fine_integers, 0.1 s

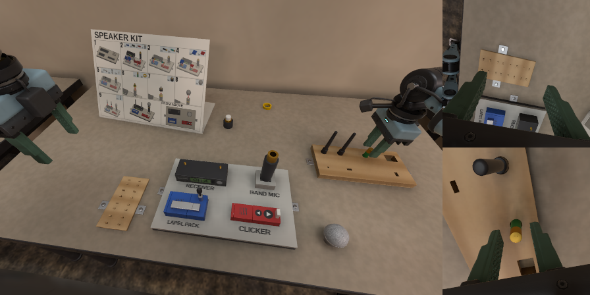R 635 -387 56, -1 0 -100, 100 0 -1, 34. L 415 360 212, 0 0 -100, 100 0 0, 69. Base. Camera 208 10 480, 66 9 -75, 13 -99 0
63520,-38681,5567,-22126,-22205,66,3387,41465,35970,21191,-22162,-22250,-21,6919,0,0,0

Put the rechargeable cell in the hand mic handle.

63525,-38668,5567,-22131,-22201,65,0,41463,35968,21189,-22161,-22251,-21,6919,13,-8,2
